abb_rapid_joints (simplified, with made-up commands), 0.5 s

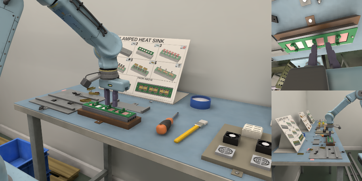R joints 20 17 2 116 -16 56 -32, 457 -131 58, 0 0 -100, 0 -100 0, 22. Torso joints 356. Base. Camera -156 -639 335, 81 52 -28, 54 -84 2
MoveAbsJ [20.1,16.6,2.4,115.7,-16.1,55.9,-31.7], v10, fine, tool0;
g_MoveTo 22.2;
Set_torso [355.8];
Set_base [0.0,0.0,0.0];

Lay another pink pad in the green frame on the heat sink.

MoveAbsJ [14.9,16.2,6.9,114.0,-18.4,58.4,-35.5], v150, fine, tool0;
g_MoveTo 33.2;
Set_base [0.0,-0.1,0.0];
